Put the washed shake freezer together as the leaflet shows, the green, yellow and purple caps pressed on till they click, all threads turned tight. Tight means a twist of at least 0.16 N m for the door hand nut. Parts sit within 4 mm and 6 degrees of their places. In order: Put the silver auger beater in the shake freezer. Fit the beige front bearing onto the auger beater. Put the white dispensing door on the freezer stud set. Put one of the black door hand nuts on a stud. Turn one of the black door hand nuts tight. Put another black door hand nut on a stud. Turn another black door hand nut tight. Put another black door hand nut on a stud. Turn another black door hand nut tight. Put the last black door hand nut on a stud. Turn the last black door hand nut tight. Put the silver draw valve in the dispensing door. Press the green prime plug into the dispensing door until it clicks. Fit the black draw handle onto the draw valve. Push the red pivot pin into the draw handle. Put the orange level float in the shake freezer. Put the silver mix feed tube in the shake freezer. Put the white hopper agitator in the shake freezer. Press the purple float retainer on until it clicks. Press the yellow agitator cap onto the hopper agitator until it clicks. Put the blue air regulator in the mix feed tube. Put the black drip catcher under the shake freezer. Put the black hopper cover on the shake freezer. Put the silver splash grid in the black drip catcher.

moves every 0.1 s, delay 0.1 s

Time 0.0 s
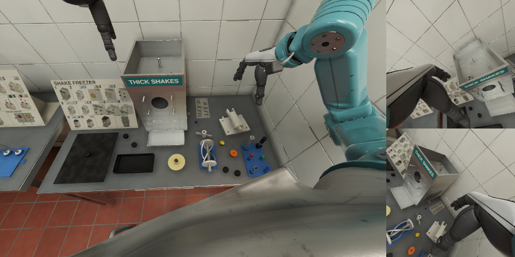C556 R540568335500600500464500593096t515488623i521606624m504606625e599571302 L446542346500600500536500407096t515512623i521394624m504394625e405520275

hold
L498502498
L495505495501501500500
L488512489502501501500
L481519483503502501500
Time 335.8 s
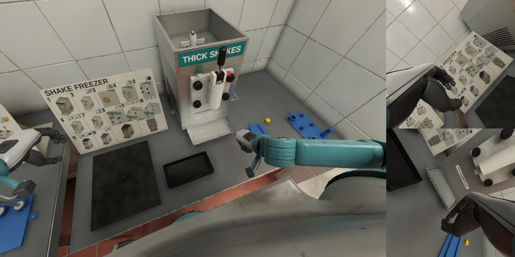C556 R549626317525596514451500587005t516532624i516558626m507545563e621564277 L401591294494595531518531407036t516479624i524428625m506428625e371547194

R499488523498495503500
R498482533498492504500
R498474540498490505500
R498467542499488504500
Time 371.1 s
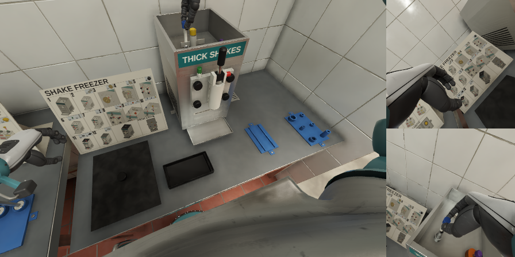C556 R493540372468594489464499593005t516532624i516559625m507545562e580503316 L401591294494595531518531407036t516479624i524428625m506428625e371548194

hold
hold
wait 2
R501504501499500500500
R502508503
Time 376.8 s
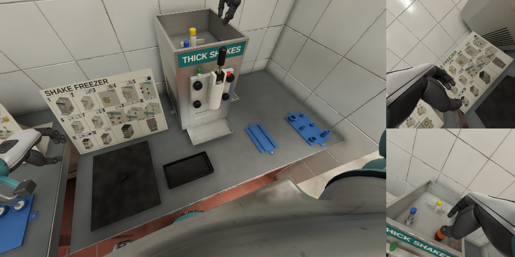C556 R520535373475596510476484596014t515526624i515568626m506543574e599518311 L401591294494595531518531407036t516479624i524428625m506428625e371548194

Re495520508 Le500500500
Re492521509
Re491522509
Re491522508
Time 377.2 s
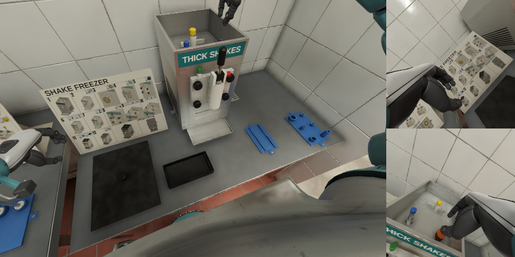C556 R520535373475596510476484596014t515526624i515568626m506543574e596527315 L401591294494595531518531407036t516479624i524428625m506428625e371547194

Re489522508
Re487523508
Re485523508
Re482524508
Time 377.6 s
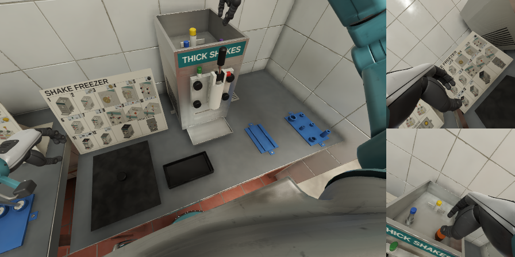C556 R520535373475596510476484596014t515526624i515568626m506543574e591537318 L401591294494595531518531407036t516479624i524428625m506428625e371548194

Re479524508
Re476523508
Re474523507
Re472522506
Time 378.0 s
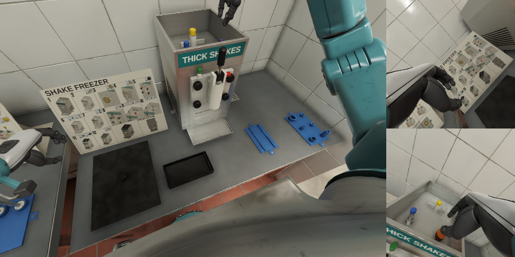C556 R520535373474596510476484596014t515526624i515568626m506543574e581547321 L401591294494595530518531407036t516479624i524428625m506428625e371548194

Re475517504
hold
hold
R502500500501500499500
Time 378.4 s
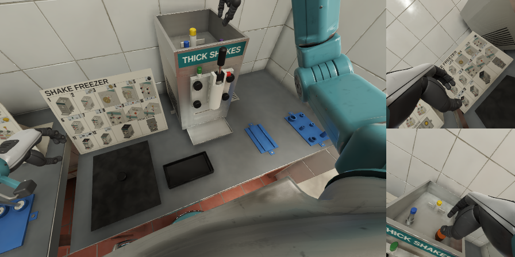C556 R520536373475596510476484596014t515526624i515568626m506543574e575552322 L401591294494595531518531407036t516479624i524428625m506428625e371548194

R508499500503501499500e510498498
R518498501505503498500e522497494
R532499501509506496500e531499489
R543502502512508495500
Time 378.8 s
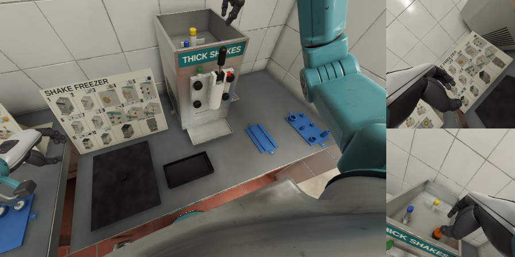C556 R526535373478596516479479595014t515526624i515568626m506543574e583551320 L401591294494595531518531407036t516479624i524428625m506428625e371547194

R547511503513509495500
R546520503512509495500
R541530502511508495500
R534537502509507496500e533523463
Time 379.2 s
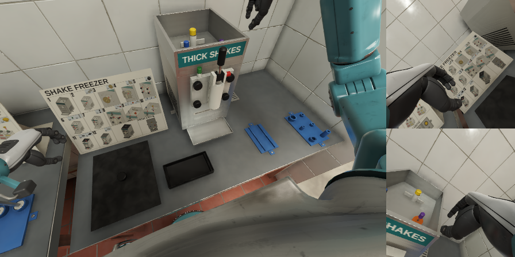C556 R545541375488592536489463592014t515526624i515568626m506543574e601558307 L401591294494595531518531407036t516479624i524428625m506428625e371547194

R527543501507505496500e526524463
R522545501506504497500
R518541501505503498500
R514534501504503498500
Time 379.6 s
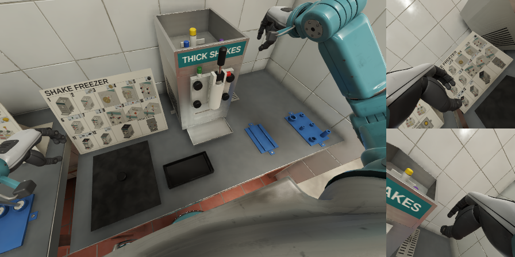C556 R557558376495588547494453588014t515526624i515568626m506543574e611567292 L401591294494595531518531407036t516479624i524428625m506428625e371547194

R509524500
R506516500501502499500
R503508500
hold
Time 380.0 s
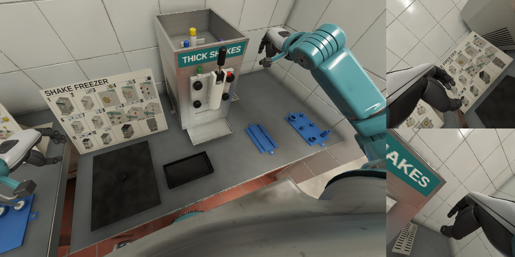C556 R561567377498587550495450587014t515526624i515568626m506543574e612571287 L401591294494595531518531407036t516479624i524428625m506428625e371547194

hold
hold
B497495500
B491485500
B484474499
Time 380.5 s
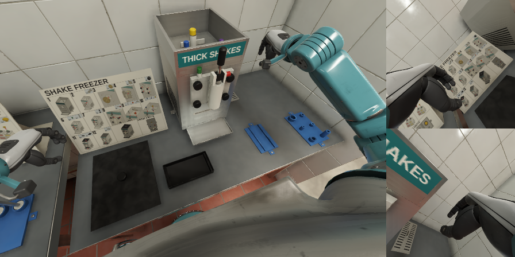C556 R561567377498587550495450587014t515526624i515568626m506543574e614570287 L402592294495595530518531407036t516479624i524428625m506428625e373547193

B478465499
B474458499
B470453499
B468449499
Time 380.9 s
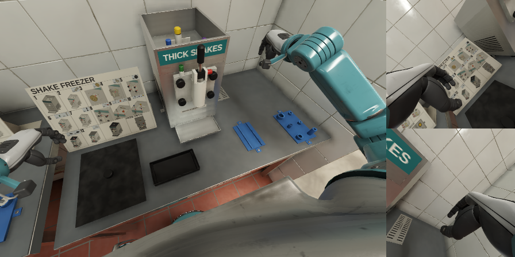C556 R561567377498587550495450587014t515526624i515568626m506543574e615570286 L401591294494595531518531407036t516479624i524428625m506428625e374547193

B467447499
B467447499
B468450499
B472455500
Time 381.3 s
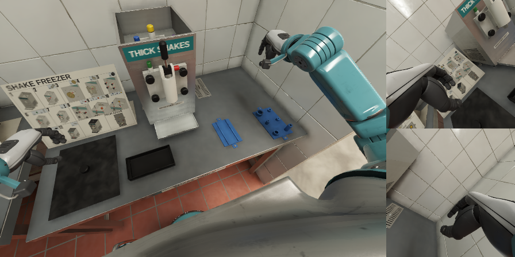C556 R561568377498587550496450587014t515526624i515568626m506543574e615570286 L401591294494595531518531407036t516479624i524428625m506428625e374547193

B476461500
B481469499
B486478499
B492488500
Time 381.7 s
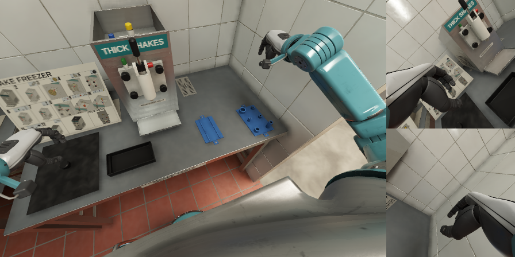C556 R561568377498587550496450587014t515526624i515568626m506543574e612571287 L401591294494595531518531407036t516479624i524428625m506428625e371548194

hold
hold
hold
hold
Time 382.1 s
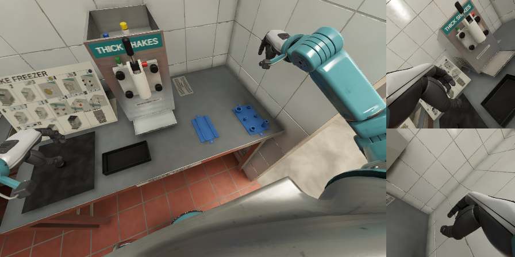C556 R561568377498587550495450587014t515526624i515568626m506543574e612570287 L401591294494595531518531407036t516479624i524428625m506428625e371547194

hold
hold
hold
L503504500t499499500
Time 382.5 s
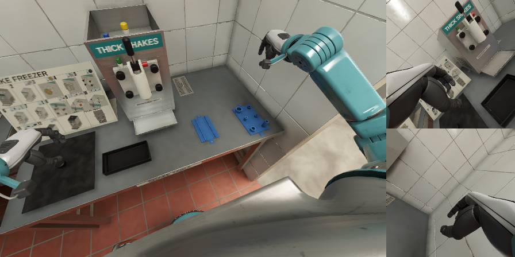C556 R561568377498587550495450587014t515526624i515568626m506543574e612570287 L401591294494595531518531407036t516479624i524428625m506428625e371547194

L508509500500499500500t500494499i499502500m500502500
L514518501501497500500t500498500i500501500m500501500
L520527501501496500500t500496499i500501500m500501500
L526535501501496500500t500491498i500504499m500504499
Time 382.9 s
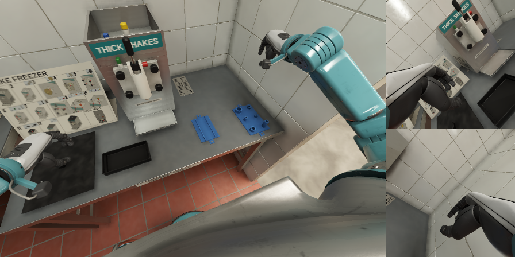C556 R561568377498587550495450587014t515526624i515568626m506543574e612570287 L407599295493595531521532408031t516475624i524430625m506429625e373557197

L530539501502495501500t500499500i500500501m500500501
L532542501502495501500t500496500i500502500m500502500
L532542502501494501500t500506502i500499501m500499501
L531542502501494501500t500505501e532544508
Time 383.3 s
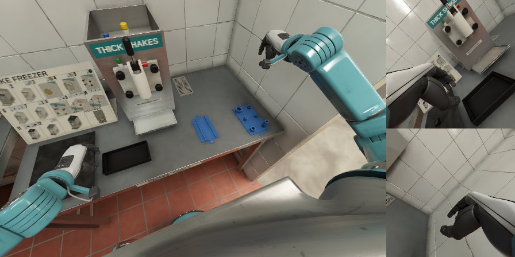C556 R561568377498587550495450587014t515526624i515568626m506543574e612570287 L420616296490594532528534410026t515472624i524431625m506431625e383579201

L529542502502495500500i500499500e532536506
L523539503502497500500
L516534505501498500500
L508524505
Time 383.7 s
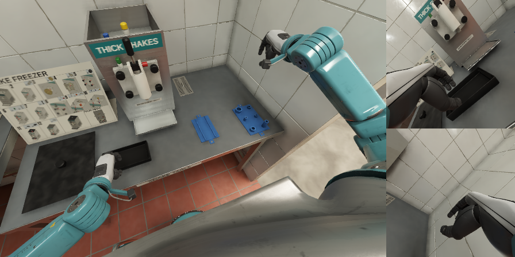C556 R561568377498587550495450587014t515526624i515568626m506543574e612570287 L429632297488593534533536413031t515477625i524430625m506430625e395592203

L502515504500499500500
L500507502
hold
hold
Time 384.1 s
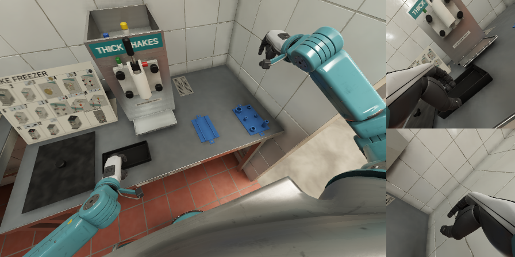C556 R561568377498587550495450587014t515526624i515568626m506543574e612570287 L430636298487593534534536413031t515477625i524430625m506430625e398594204

L499500500
hold
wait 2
L500503501t500494500i500505500m500505500
L499507502
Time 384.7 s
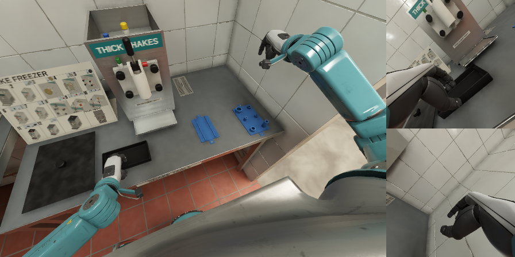C556 R561568377498587550495450587014t515526624i515568626m506543574e612570287 L430637298487593534534536413030t515476625i524431625m506431626e398594204

L498513504t500494500i500505500m500506500
L497516506t500497499i500501499m500502499
L498517506t501490497i499505499m500505498
L498515505t500498499i500501500m500502499e502502505
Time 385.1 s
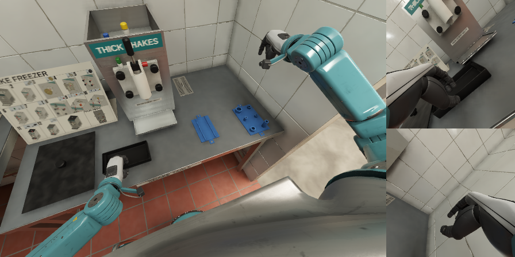C556 R561568377498587550495450587014t515526624i515568626m506543574e612571287 L429643301487593534534536413017t516468624i524436625m506437625e399595205

L498512504t500493498i500504499m500504499
L498508503t501490497i499505498m500505498
L500504502t501488496i499506498m500506498
Lt499507503i500498502m500497502
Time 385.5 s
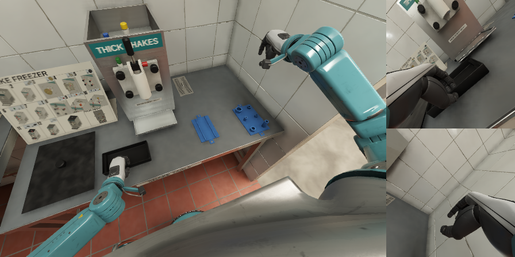C556 R561568377498587550495450587014t515526624i515568626m506543574e612570287 L428647302487593534534536413002t517458621i523442623m506442623e400596206

L500500500m500495503
Lt498513504i501495502m500494503
Lt500501501i501502500m500502501
Lt500493500i500506500m500506500
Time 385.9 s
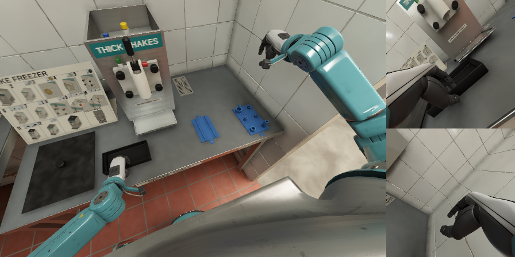C556 R561568377498587550495450587014t515526624i515568626m506543574e612570287 L428647302487593534534536413017t515470625i524438626m506437626e400596206

hold
Lt500493500i500506500m500507500
Lt500494500i500506500m500506500
Lt500495499i500506499m500506499
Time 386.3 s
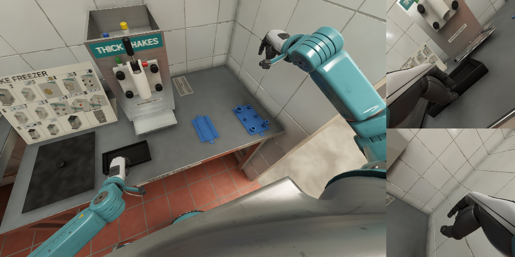C556 R561568377498587550495450587014t515526624i515568626m506543574e612570287 L428647302487593534534536413002t515461625i524445626m507445626e400596206

Lt501492497i499504498m499504497
Lt502484493i498507496m499507495
L500500500t503477490i497510495m499509494
L500495500t503479491
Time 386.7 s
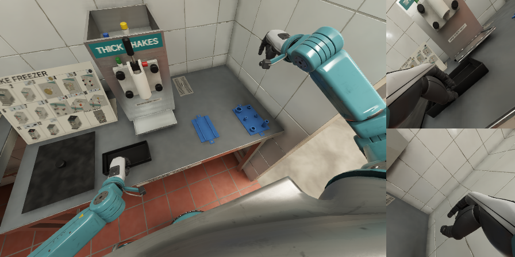C556 R561568377498587550495450587014t515526624i515568626m506543574e612570287 L428647302487593533534536413000t515459624i524446625m506446625e400596206

L501488501m499511495
L503479505i498511496
L506473511
L513474522
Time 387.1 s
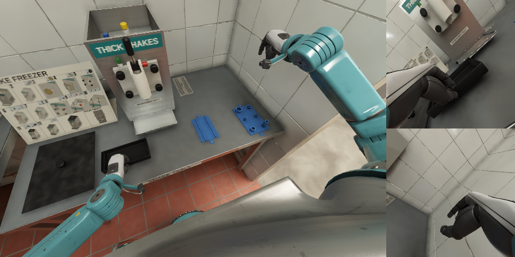C556 R561567377498587550495450587014t515526624i515568626m506543574e612570287 L430638305487593533534536413000t515459624i524446625m506446626e399595208

L520479533
L524486540e521508541
L526490543e525506544
L527491544e528504543
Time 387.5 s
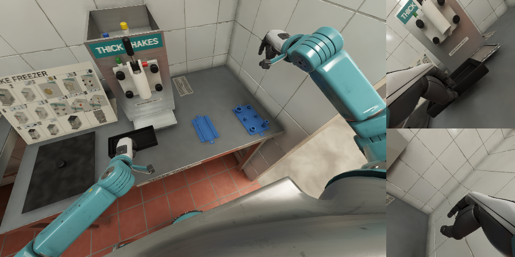C556 R561568377498587550496450587014t515526624i515568626m506543574e612570287 L439633320487593533534536413000t515459624i524446625m506446626e408599224

L528491544e529501542
L527492544e530497541
L525494542e529494538
L520500537
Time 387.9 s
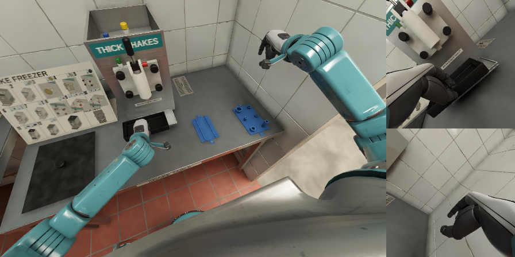C556 R561568377498587550496450587014t515526624i515568626m506543574e612570287 L450630339487594533534535413000t515459624i524446625m506446626e421598242

L515506531
L508509520
L502509510
L499507503
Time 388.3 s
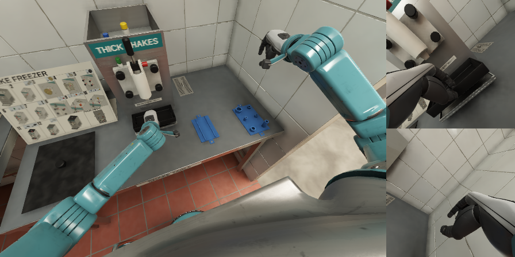C556 R561568377498587550496450587014t515526624i515568626m506543574e612570287 L454633348487593533534536413000t515459624i524446625m506446626e428595249

hold
hold
hold
hold
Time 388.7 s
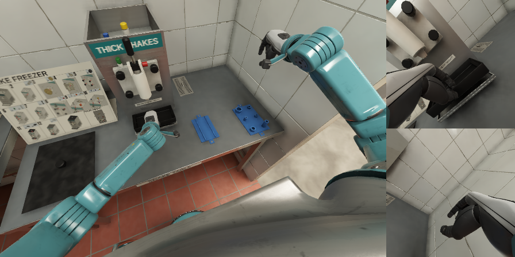C556 R561568377498587550495450587014t515526624i515568626m506543574e612570287 L454634348487593533534536413000t515459624i524446625m506446626e428596249

L500502500502500500500
L500504501504500501500
L499506502507500503500
L499507503509500503500
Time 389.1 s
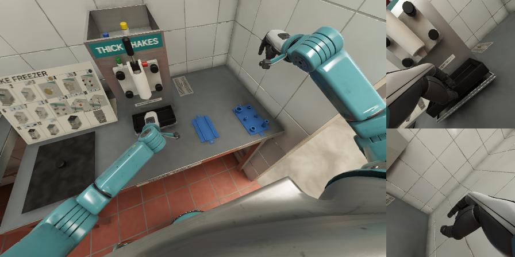C556 R561568377498587550495450587014t515526624i515568626m506543574e612570287 L454636349485590540533543416000t515459624i524446625m506446626e428596248

L498508502509500503500
L498508502508500503500
L499509501
L500508500
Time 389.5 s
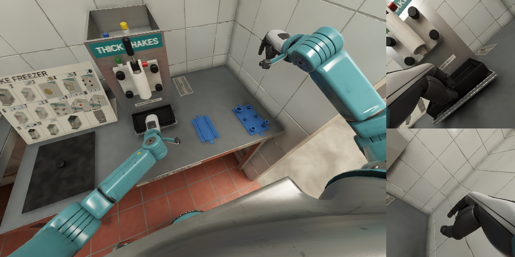C556 R561568377498587550495450587014t515526624i515568626m506543574e612570287 L453639350482586548531551420000t515459624i524446625m506446626e430598246

L500505498
L501502498499500500500
L500500499497500499500
L500499501496500498500t502480492i496512495m499511494
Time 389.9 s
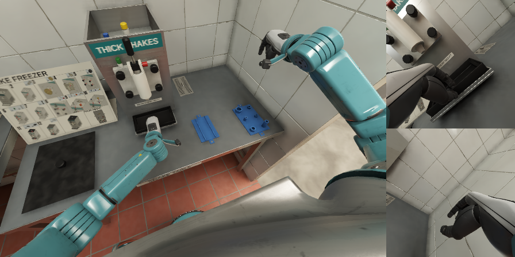C556 R561568377498587550495450587014t515526624i515568626m506543574e612570287 L453640350483587546532549419000t515459624i525446626m506446626e430598246

L500499501496500498500
L500499502496500499500
L500500502497500499500
L499501501498500499500
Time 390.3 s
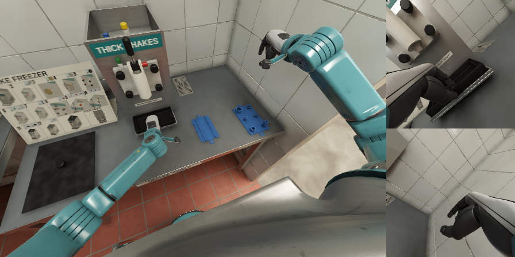C556 R561568377498587550495450587014t515526624i515568626m506543574e612570287 L453640350485590541533543416000t514459624i522446625m505446626e430597248

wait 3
Lt501490496i499506498m500506497
Lt500499500i500501500m500501500
Lt500501500i500499500m500499500
L500501500t500501500i500498500m500498500
Lt500502499i500498499m500498499
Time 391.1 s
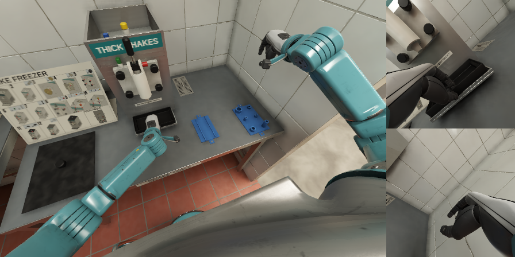C556 R561568377498587550495450587014t515526624i515568626m506543574e612570287 L453641350485590540533543416002t514461624i523444626m506444626e430597248

Lt500503500i500497500m500497500
Lt500510500i500492500m500492500
Lt501515500i500487500m500487500
Lt501517500i501485499m500484499
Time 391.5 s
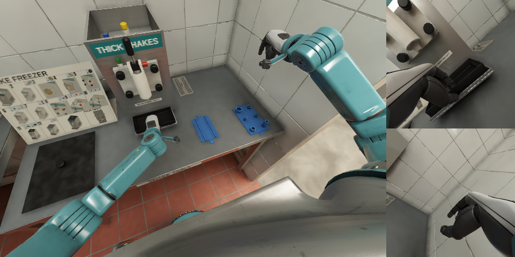C556 R561568377498587550495450587014t515526624i515568626m506543574e612570287 L453641350485590540533543416017t514469624i523437626m506437626e430597248

Lt501517500i501483500m501483500
hold
hold
Li500498500m500498500
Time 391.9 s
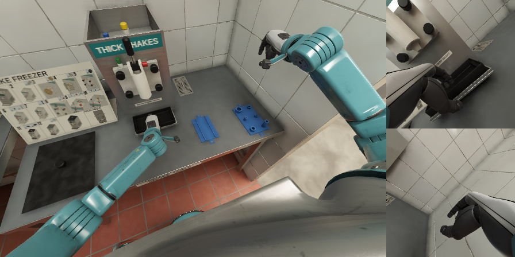C556 R561568377498587550495450587014t515526624i515568626m506543574e612570287 L453641350485590540533543416050t515485624i524420626m507420626e430597248

hold
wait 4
L501497499
L501493496
L501488489499500500500e490501494
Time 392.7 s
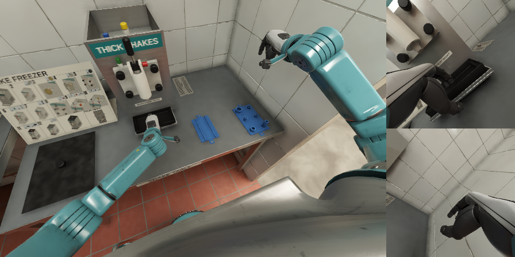C556 R561568377498587550495450587014t515526624i515568626m506543574e612570287 L453640350485590540533543416051t515486624i524420626m506420626e430597247

L499486478e483503487
L487487473498502500500
L467491474495503499500
L452494478493503498500
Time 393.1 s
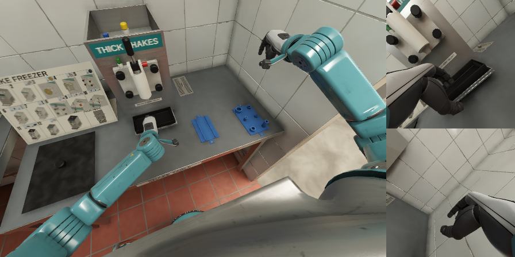C556 R561568377498587550495450587014t515526624i515568626m506543574e612571287 L450634341486591538531541414051t515486624i524420625m506420626e419598240

L448495481493504498500
L448495481494504499500e454482479
L448495481494504499500e455478480
L447495482493504498500e458476479
